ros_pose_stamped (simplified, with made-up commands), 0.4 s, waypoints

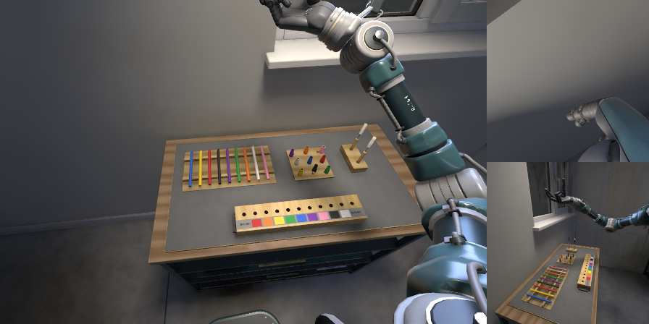R 628 -172 632, 20 55 81, 73 47 -50, 96, tips 15 -12 123, 23 106 124, 6 106 125, -10 40 66, -21 39 60. Base. Head -10 52. Camera 128 -18 717, 60 -11 -79, -17 -98 0
pose: {position: {x: 0.6280, y: -0.1720, z: 0.6319}, orientation: {x: -0.305, y: -0.029, z: -0.416, w: 0.856}}
gripper: {position: 0.0960}
thumb: {thumb_x: 0.0151, thumb_y: -0.0123, thumb_z: 0.1230}
index: {index_x: 0.0233, index_y: 0.1055, index_z: 0.1243}
middle: {middle_x: 0.0061, middle_y: 0.1063, middle_z: 0.1253}
ring: {ring_x: -0.0101, ring_y: 0.0401, ring_z: 0.0664}
little: {little_x: -0.0214, little_y: 0.0393, little_z: 0.0599}
base: {forward: 0.0000, left: 0.0000, turn_left: 0.000}
head: {pan: -0.176, tilt: 0.908}

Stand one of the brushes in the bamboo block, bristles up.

pose: {position: {x: 0.6669, y: -0.2557, z: 0.6166}, orientation: {x: -0.086, y: 0.224, z: -0.452, w: 0.859}}
thumb: {thumb_x: 0.0149, thumb_y: -0.0120, thumb_z: 0.1231}
index: {index_x: 0.0231, index_y: 0.1056, index_z: 0.1243}
middle: {middle_x: 0.0059, middle_y: 0.1063, middle_z: 0.1253}
ring: {ring_x: -0.0102, ring_y: 0.0402, ring_z: 0.0663}
little: {little_x: -0.0212, little_y: 0.0393, little_z: 0.0599}
base: {forward: 0.0000, left: -0.0001, turn_left: 0.000}
